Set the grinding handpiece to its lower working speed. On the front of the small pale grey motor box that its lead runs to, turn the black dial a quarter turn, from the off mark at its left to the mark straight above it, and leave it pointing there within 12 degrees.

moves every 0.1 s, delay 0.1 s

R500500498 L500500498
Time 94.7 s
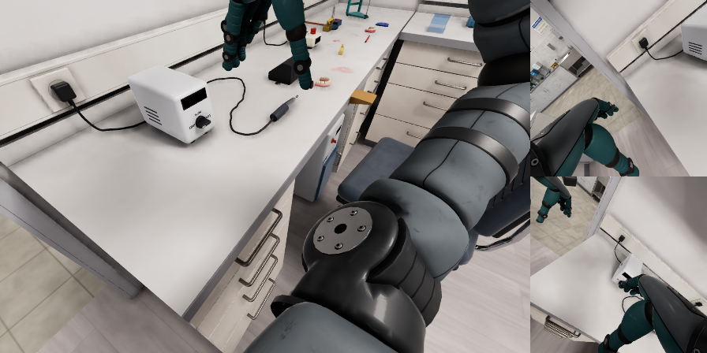C546 R503531329500600500415500553096t515488623i521606624m504606625r487607622l472604602e574526312 L420550290500600500585500447096t515512623i521394624m504394625r487393622l472396602e420520214

hold
Ri501500500r500489501l500498501
R501499499i502500500m501500500r500458494l502476507
Rm502500500r502436467l506446496 L501499499
Rm502500500r503448447l507438468
Ri501500500r502475456l504461454
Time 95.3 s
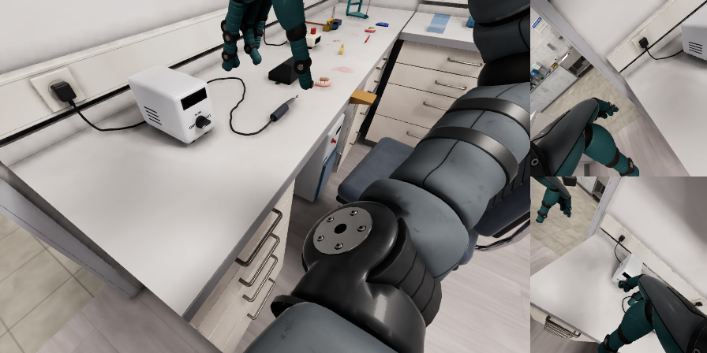C546 R503531329500600500415500553096t515488623i523605624m505606625r488551604l476564606e574526312 L420550290500600500585500447096t515512623i521394624m504394625r487393622l472396602e420520214

Rl502488462
hold
Ri500498501r500501495l501500494
R500500499501499499500t500506501i500491501m500494500
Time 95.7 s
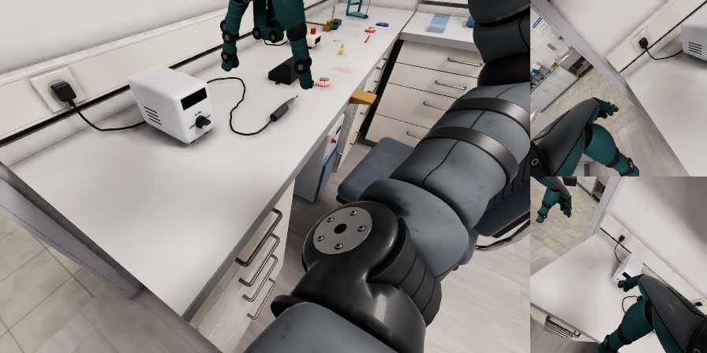C546 R503531329500600500415500553096t515488623i524605624m506606625r490539571l479539561e574526312 L420550290500600500585500447096t515512623i521394624m504394625r487393622l472396602e420520214

R499502500503499498500t500511501i500486501m500488500
R496504502506497497500t500512501i500488500m500488500 L500500498
R494506504509495494500t500513500i500490499m500488500
R491510507512492491500t500513500i500489500m500488500
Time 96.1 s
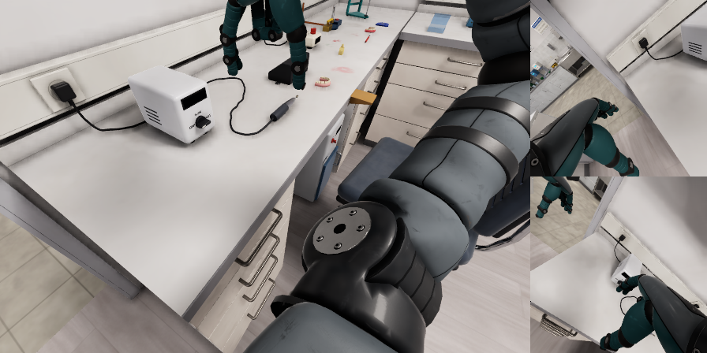C546 R502533330504600506414500550079t515499624i523591625m506595625r490540567l479539560e573525312 L420550290500600500585500447096t515512623i521394624m504394625r487393622l472396602e420520214

R489514509515490488500t500513500i500488500m500488500
R488517511518488485500t500513500i500487500m500488500
R487519512519486482500t500511500i500488500m500488500
R487521513519485481500t500510500i500488500m500488500
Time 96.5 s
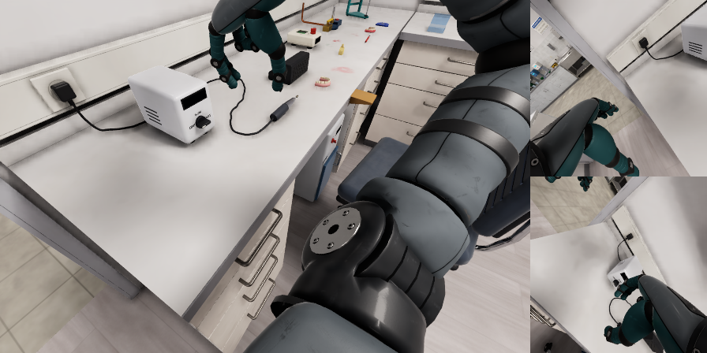C546 R497540338524590536407511534045t515516624i524574625m506578625r490540567l479539559e568519313 L420550290500600500585500447096t515512623i521394624m504394625r487393622l472396602e420520214

R487522513519484480500t500509500i500495500m500489500
R488522513517483479500t500508500i500496500m500495500
R488523513516482479500t500503500m500496500
R489524513516481478500t500499500i500499500m500499500
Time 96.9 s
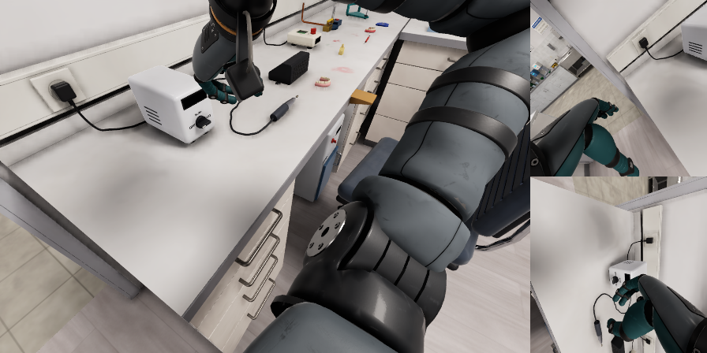C546 R492548344536570562407532518028t515525624i524568625m506569625r490540567l479539559e561513315 L420550290500600500585500447096t515512623i521394624m504394625r487393622l472396602e420520214

R489524513516481477500t500505499i500496499m500495499r500500498l500500499
R490524512515480477500t500502500i500499500m500499500r500500499l500501500
R491524512514478476500t500505499i500498499m500498499
R492524513513476476500t500499500i500502500m500502500l500500501
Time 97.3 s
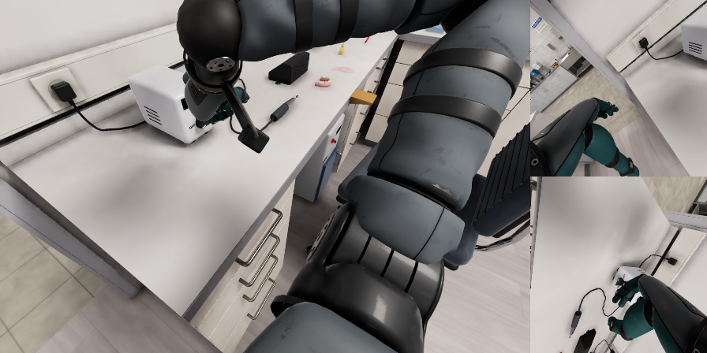C546 R487559353531535588424565501023t515528624i524565625m506566625r490540566l479539559e552508317 L420550290500600500585500447096t515512623i521394624m504394625r487393622l472396602e420520214

R492524513513475476500
R492524514513474476500
R493523514512472476500
R494523514512470476500
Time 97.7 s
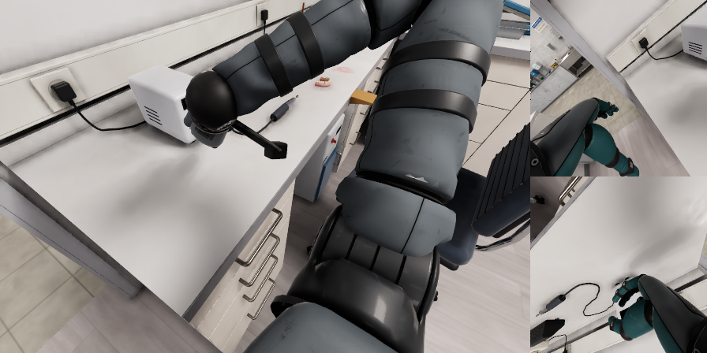C546 R482569360501510600456589492025t515527624i524567625m506567625r490540566l478539560e546509320 L420550290500600500585500447096t515512623i521394624m504394625r487393622l472396602e421520214

R494523514512469477500
R494521514510471480500
R494519513509474483500
R495516510507478487500
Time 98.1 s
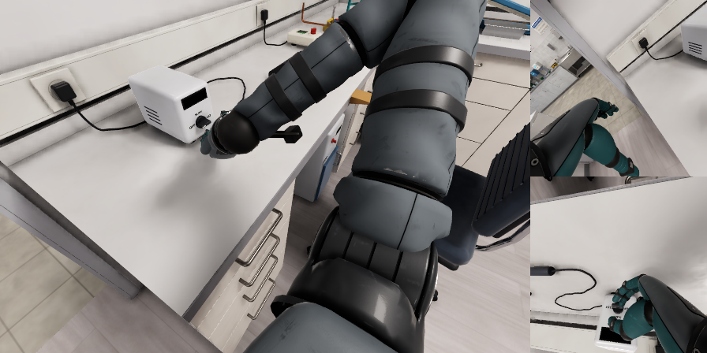C546 R478578366464501593486599494025t515527624i524567625m506567625r490540566l478539560e547512323 L420550290500600500585500447096t515512623i521394624m504394625r487393622l472396602e420520214

R496512508505483491500
R496507506503489494500
R497505503502495497500
hold
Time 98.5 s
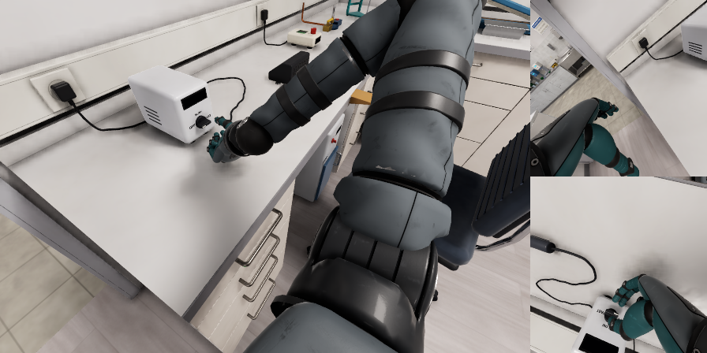C546 R475583369444500583500600500025t515527624i524567625m506567625r490540566l478539560e547514324 L420550290500600500585500447096t515512623i521394624m504394625r487393622l472396602e420520214

R500500499500500500500
hold
hold
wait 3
R501498498
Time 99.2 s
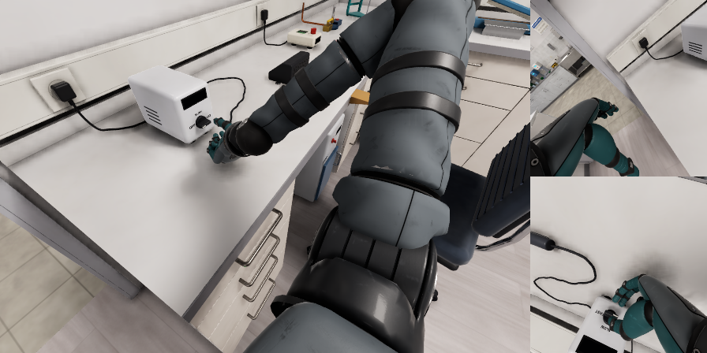C546 R474584369443500582500600500025t515527624i524567625m506567625r490540566l478539560e547514324 L420550290500600500585500447096t515512623i521394624m504394625r487393622l472396602e420520214

R501498497
hold
hold
R500499500
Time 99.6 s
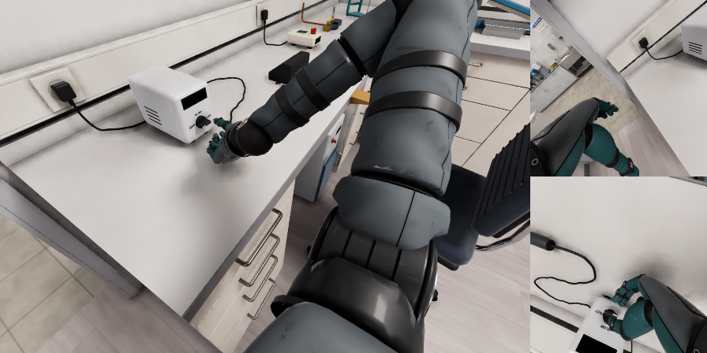C546 R474583369444500583500600500025t515527624i524567625m506567625r490540566l478539560e547514324 L420550290500600500585500447096t515512623i521394624m504394625r487393622l472396602e420520214

R495501504
R489503508t500501500i500499500m500499500
R486504510t500503500i500500501
R485503510t501509498i500497499m500496499r500500498l501500498
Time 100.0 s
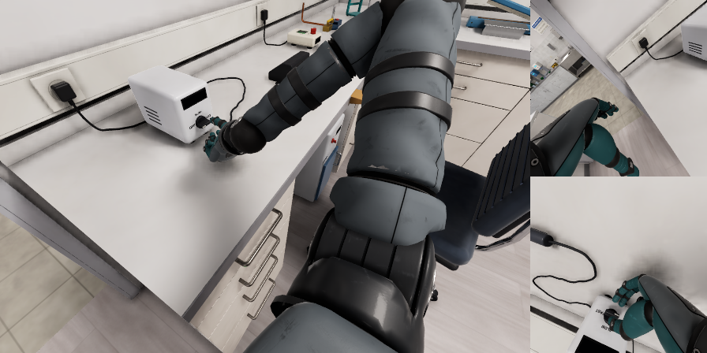C546 R470585373444500583500600500024t515528624i524567625m506566625r490540566l478539560e543516327 L420550290500600500585500447096t515512623i521394624m504394625r487393622l472396602e420520214

R488501507t500503500i500497500m500496500r500500501l501500500
R492500504t500502500m500499500r501500500
R496499502t501508498i499495499m500496499r500500499l500500499
Rt500501501i500498501m500497501r500500501l500500501
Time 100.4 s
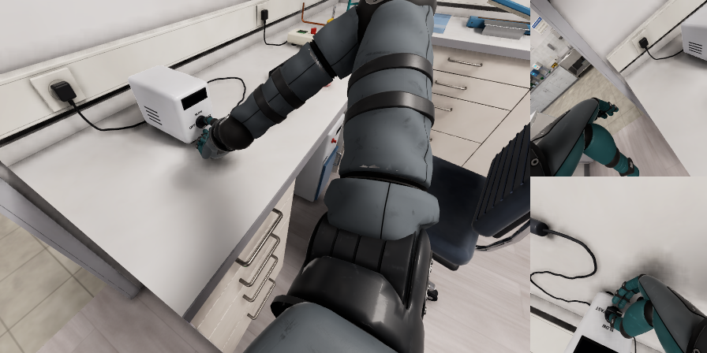C546 R466585376444500583500600500015t516533623i523563625m506563625r490540565l479539559e539517328 L420550290500600500585500447096t515512623i521394624m504394625r487393622l472396602e421520214

R500499500t499501501i500497501r500500501l500500501
Rt499494502i501498501m500497501r500500501l500500501
R499499499i500494500m500495500
Rt500496500i500494500m500494500
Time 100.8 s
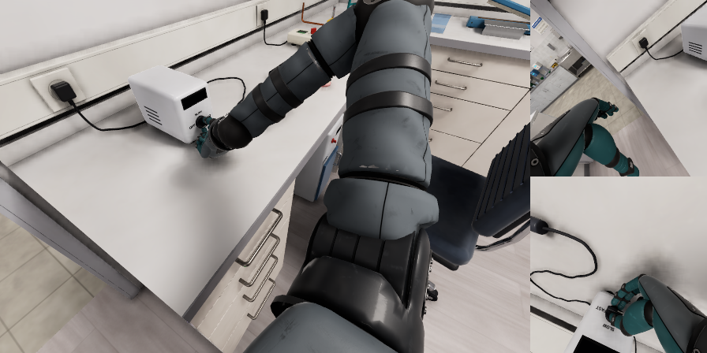C546 R466585376443500582500600500013t515531625i524559626m506559625r490540566l479539560e539517328 L420550290500600500585500447096t515512623i521394624m504394625r487393622l472396602e420520214

R501499499i500494500m500495500
Rt500503499m500499499
Rt501514497i499494498m500495497r500500499l500500499
Rt502524492i497490495m500490494r500500497l501500497
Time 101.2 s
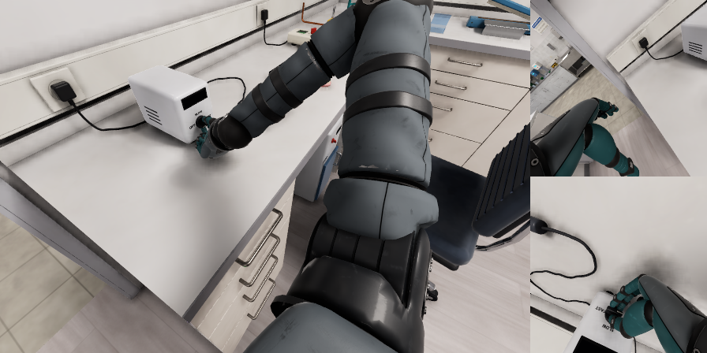C546 R466585376443500582500600500007t515534624i524555626m506556625r490540566l479539560e539517328 L420550290500600500585500447096t515512623i521394624m504394625r487393622l472396602e421520214

Rt503527489i497486493m499487493
Rt503524490r500500497
Ri497485494m499486493r500500497l501500497
hold
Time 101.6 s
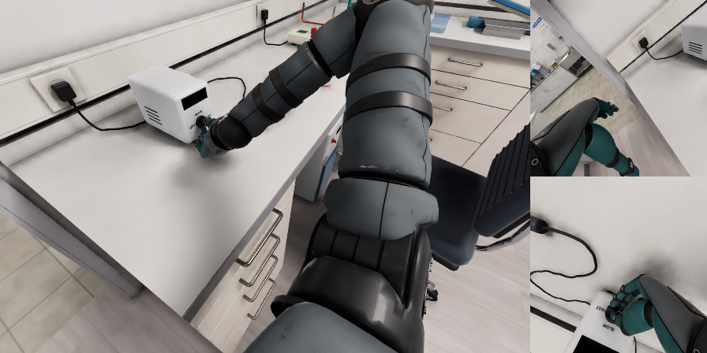C546 R466585376443500582500600500003t515537623i525555625m506555625r490540562l479539556e539517328 L420550290500600500585500447096t515512623i521394624m504394625r487393622l472396602e421520214

Rr500500497
Rr500500497l500500498
R501498499499500501500
R501498499496500504500
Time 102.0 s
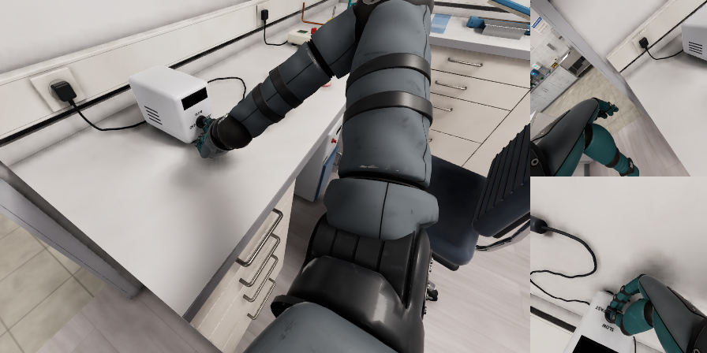C546 R466585376443501582499600498003t516537623i524555626m510555625r491540559l479539553e539517328 L420550290500600500585500447096t515512623i521394624m504394625r487393622l472396602e421520214

R501498499492500506500t503524490i497486494r499501498l500501498
R501497499488500508500
R501497498486500510500
R501497499485500511500i496488495m495485492r500501499l500501499
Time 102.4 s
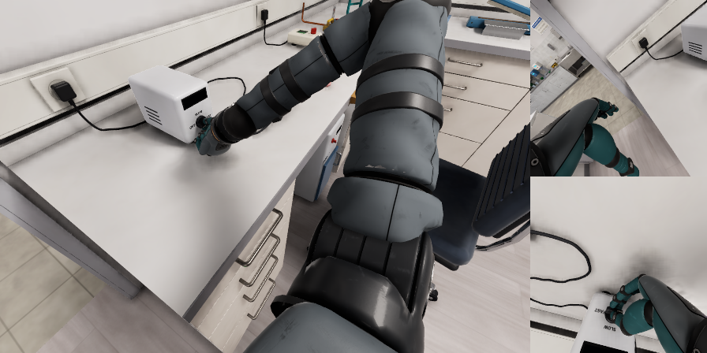C546 R466585376443508582488598482003t515537623i525554625m510556625r490541557l479540552e544516326 L420550290500600500585500447096t515512623i521394624m504394625r487393622l472396602e421519214

R501497499485500512500
R501498498485500511500
R500497498484500511500t506524490i498486494m502486493r500502499l500501500
R500497498484500511500t505525489m504489494
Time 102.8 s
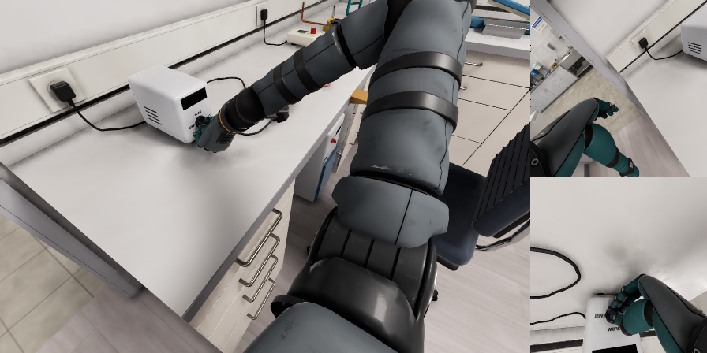C546 R466585376440519578470585457003t516536624i523555626m503554625r490542556l478541551e546513324 L420550290500600500585500447096t515512623i521394624m504394625r487393622l472396602e420520214

R501497499485500511500
R501497499485500511500
R502498499485501511500t502524489m499487493
R502498499485501511500
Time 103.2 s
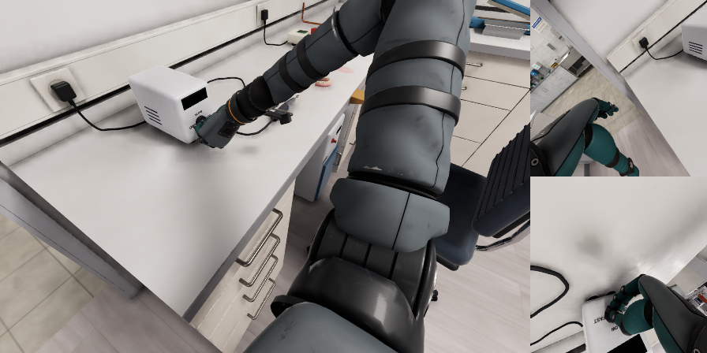C546 R466585376437526573457566439003t516537623i524555626m505555625r490543556l478542551e543510322 L420550290500600500585500447096t515512623i521394624m504394625r487393622l472396602e421520214

R501498499485500511500
R501498499485500511500
R501498499485500511500
R501498499485500511500
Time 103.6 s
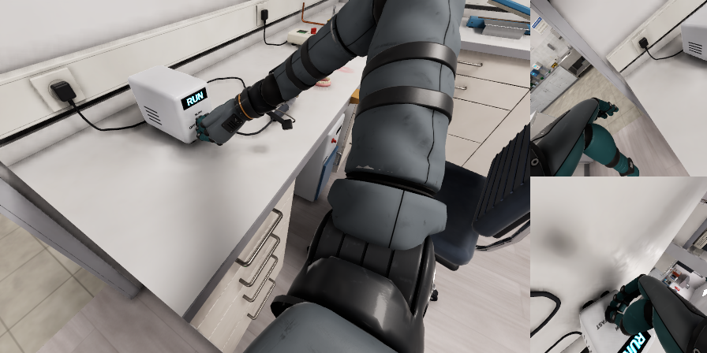C546 R466585376433531567449545427003t516537623i524555626m504555625r490543556l478542551e542512324 L420550290500600500585500447096t515512623i521394624m504394625r487393622l472396602e420520214

R501498499485500511500
R501498499485500511500
R501498499485501511500e500515509
R501499499485501511500
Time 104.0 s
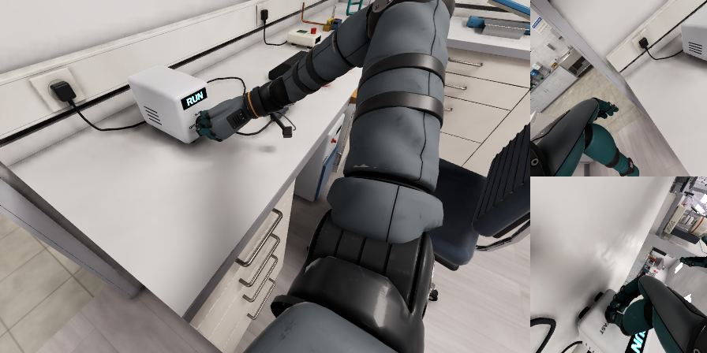C546 R466584376426535558443514419003t516536623i524555626m504554625r490543556l478542551e543518327 L420550290500600500585500447096t515512623i521394624m504394625r487393622l472396602e420519214

R501499499486500511500
R501499499489500509500t501525489i497487494
R501499499492500506500
hold
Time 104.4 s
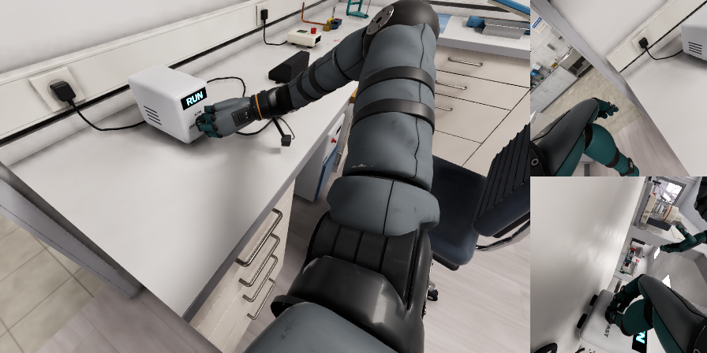C546 R466584376422534553442495418003t515536623i524554625m504554625r490543556l478542551e545524330 L420550290500600500585500447096t515512623i521394624m504394625r487393622l472396602e420520214

hold
R501498498t501521492i498489496m501489494
Rt500509497i499496498m501495498
R502499497t500499500i500501500m499500500
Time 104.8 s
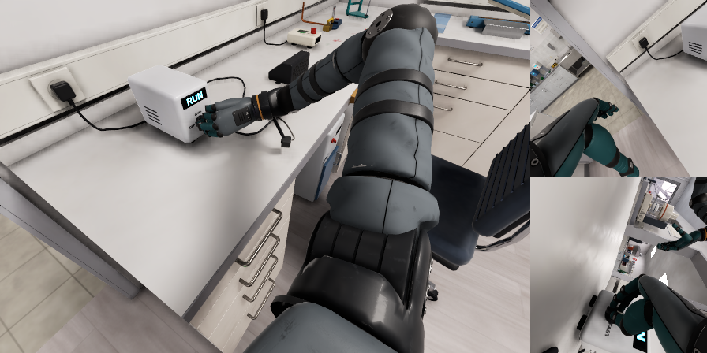C546 R466584376422534553442495418004t515536624i524555625m505555625r490543556l478542551e545524330 L420550290500600500585500447096t515512623i521394624m504394625r487393622l472396602e420520214

R502499497t500499500m499501500
R502499497t500499500i500502500m499502500
R503499497t500499500i500502500m500502500
R507498494t500496500i500505500m500505500
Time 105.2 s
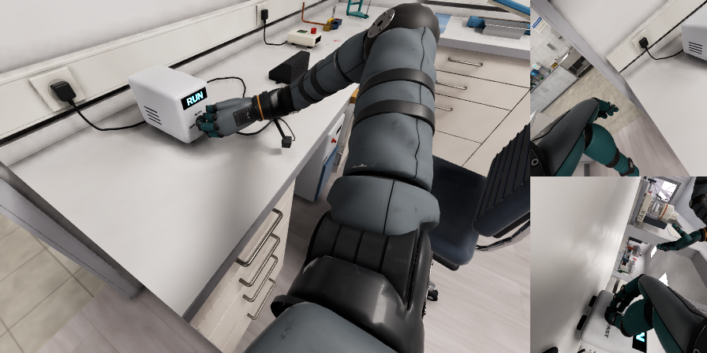C546 R467584375422534553442495418009t515533624i524557625m504558626r490543556l478542551e546524330 L420550290500600500585500447096t515512623i521394624m504394625r487393622l472396602e420520214

R511496492t500490500i500512500m501511500r500499502l500500503
R517493491t500485500i500516500m501516500r500498506l501498505e504489493
R523489489t500487500i500515500m502515500r500498504l500499503
R528484490r500497504l501498505
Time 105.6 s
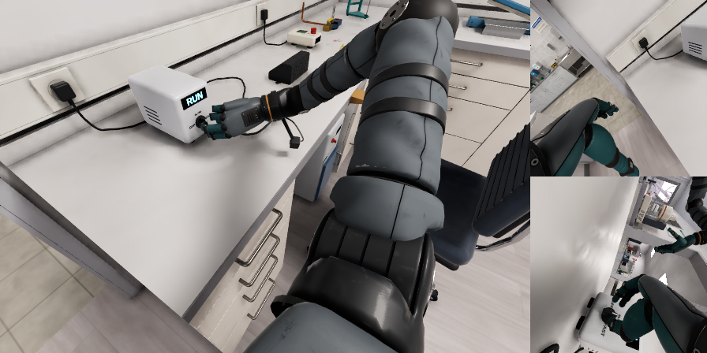C546 R475581372422534553442495419040t515519624i524574625m505574626r490541561l478540555e548519326 L420550290500600500585500447096t515512623i521394624m504394625r487393622l472396602e420520214

R530481492r500498503
R528479493r500499503
R524479494499500500500r500500502l500500502
R518482495r500500502e500487490
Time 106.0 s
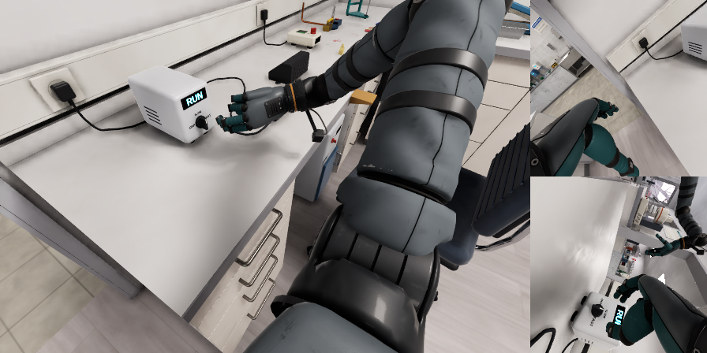C546 R486573370422534553442494419044t515517624i524576625m506576626r490539564l479539559e552511319 L420550290500600500585500447096t515512623i521394624m504394625r487393622l472396602e420520214

R512486495r500500502e498490493
R506492496r500501501
Rr500501501
hold
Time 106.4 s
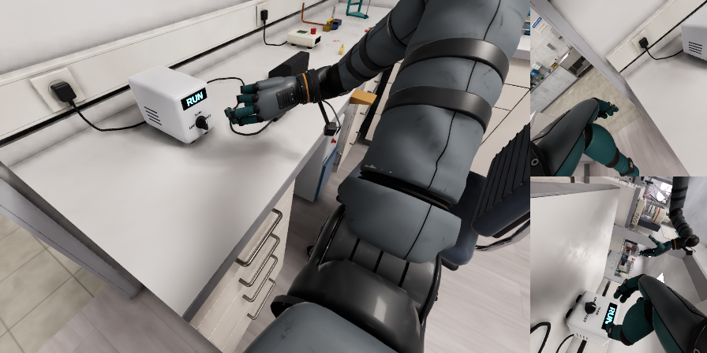C546 R489569369422535553442494419044t515517624i524576625m506576626r490540565l478539559e551508317 L420550290500600500585500447096t515512623i521394624m504394625r487393622l472396602e420520214

hold
hold
hold
hold
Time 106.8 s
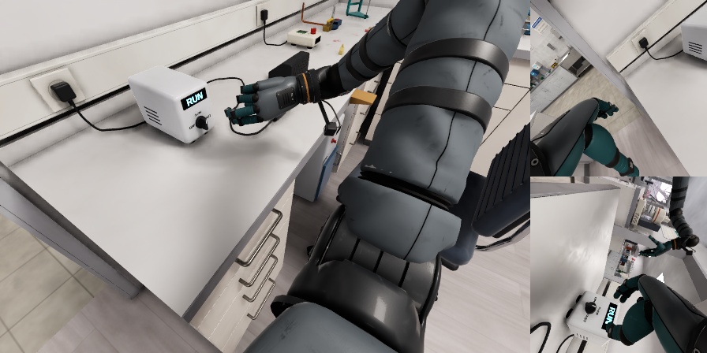C546 R489569369422535553442494419044t515517624i524576625m506576626r490540566l478539559e551508317 L420550290500600500585500447096t515512623i521394624m504394625r487393622l472396602e420520214

hold
hold
hold
hold
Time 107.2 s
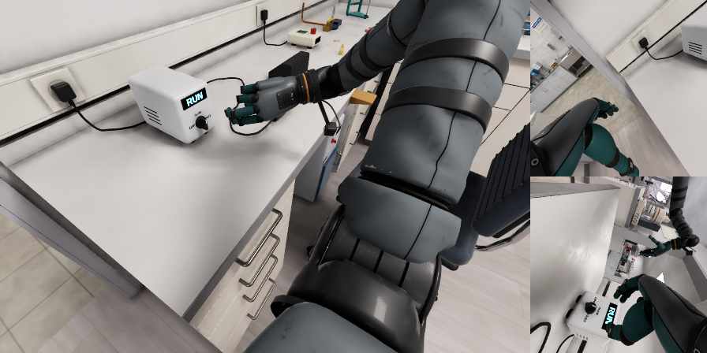C546 R489569369422535553442494419044t515517624i524576625m506576626r490540566l478539559e551508317 L420550290500600500585500447096t515512623i521394624m504394625r487393622l472396602e420520214

done
